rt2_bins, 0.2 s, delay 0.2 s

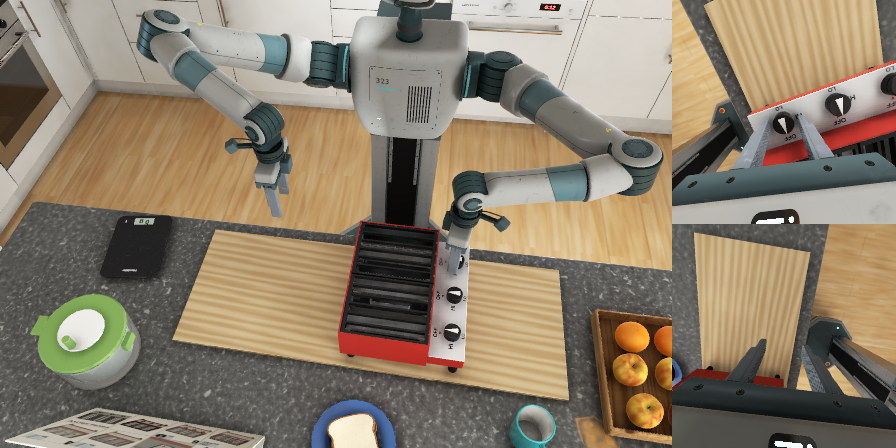R 465 -272 1162, 0 0 -100, -100 0 0, 65. L 501 179 1052, 0 0 -100, 98 -20 0, 52. Base. Camera 1288 76 2193, -59 -15 -79, -18 98 -5

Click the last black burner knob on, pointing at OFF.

0 128 128 128 128 128 128 126 124 138 148 128 128 128 151 128 128 128
